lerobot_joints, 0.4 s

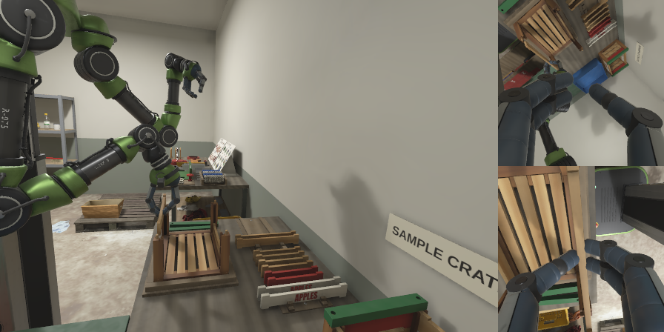R joints -36 -17 136 -18 -89 -148, 328 -67 191, -10 3 -99, -100 -1 10, 2, tips 0 -10 144, 12 10 146, -12 10 146. L joints 35 40 136 85 -105 -161, 447 245 595, 17 -61 -77, 74 -44 51, 18, tips 0 18 146, 12 -17 146, -12 -17 147. Torso joints 739. Base. Camera 393 -850 490, 26 95 -18, 97 -25 6
{"right_j1.pos": -36.3, "right_j2.pos": -16.9, "right_j3.pos": 136.0, "right_j4.pos": -18.1, "right_j5.pos": -89.2, "right_j6.pos": -148.0, "right_grip.pos": 2, "right_thumb_x.pos": 0.0, "right_thumb_y.pos": -9.5, "right_thumb_z.pos": 144.0, "right_index_x.pos": 11.5, "right_index_y.pos": 9.9, "right_index_z.pos": 146.0, "right_middle_x.pos": -11.5, "right_middle_y.pos": 9.9, "right_middle_z.pos": 146.1, "left_j1.pos": 34.8, "left_j2.pos": 40.1, "left_j3.pos": 135.7, "left_j4.pos": 84.8, "left_j5.pos": -104.9, "left_j6.pos": -161.5, "left_grip.pos": 14, "left_thumb_x.pos": 0.0, "left_thumb_y.pos": 17.8, "left_thumb_z.pos": 145.6, "left_index_x.pos": 11.5, "left_index_y.pos": -17.0, "left_index_z.pos": 146.3, "left_middle_x.pos": -11.5, "left_middle_y.pos": -16.7, "left_middle_z.pos": 146.8, "t1.pos": 738.6, "forward.pos": 0.0, "left.pos": 0.0, "turn_left.pos": 0.0}

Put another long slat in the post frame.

{"right_j1.pos": -34.7, "right_j2.pos": -18.5, "right_j3.pos": 134.9, "right_j4.pos": -16.3, "right_j5.pos": -85.7, "right_j6.pos": -147.2, "right_grip.pos": 0, "right_thumb_x.pos": 0.0, "right_thumb_y.pos": 15.6, "right_thumb_z.pos": 129.4, "right_index_x.pos": 11.5, "right_index_y.pos": -15.0, "right_index_z.pos": 132.2, "right_middle_x.pos": -11.5, "right_middle_y.pos": -14.9, "right_middle_z.pos": 132.2, "left_j1.pos": 34.8, "left_j2.pos": 40.1, "left_j3.pos": 135.7, "left_j4.pos": 84.8, "left_j5.pos": -104.9, "left_j6.pos": -161.4, "left_grip.pos": 14, "left_thumb_x.pos": 0.0, "left_thumb_y.pos": 18.0, "left_thumb_z.pos": 145.2, "left_index_x.pos": 11.5, "left_index_y.pos": -16.2, "left_index_z.pos": 146.6, "left_middle_x.pos": -11.5, "left_middle_y.pos": -16.4, "left_middle_z.pos": 146.4, "t1.pos": 738.6, "forward.pos": 0.1, "left.pos": 0.0, "turn_left.pos": 0.0}
